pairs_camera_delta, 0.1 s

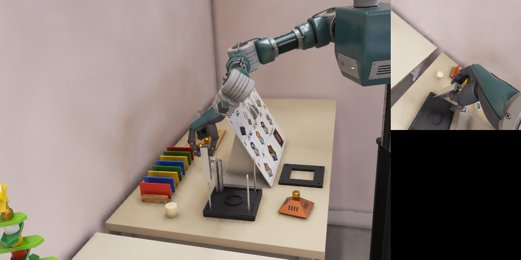R 28 63 1207, 8 93 37, -96 -3 29, 17, tips 15 30 125, 23 62 126, 6 63 125, -10 43 56, -22 42 51. Base. Camera 714, -9 -93 -36

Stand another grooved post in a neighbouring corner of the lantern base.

position x=+5 y=+39 z=+15 rotation rx=+0.0 ry=-0.1 rz=+0.4 grip=-15 thumb thumb_x=+1 thumb_y=+11 thumb_z=-3 index index_x=-1 index_y=-6 index_z=-2 middle middle_x=+0 middle_y=-5 middle_z=-2 ring ring_x=+0 ring_y=+0 ring_z=+0 little little_x=+0 little_y=+0 little_z=+0 | base forward=+0 left=+0 turn_left=+0.0
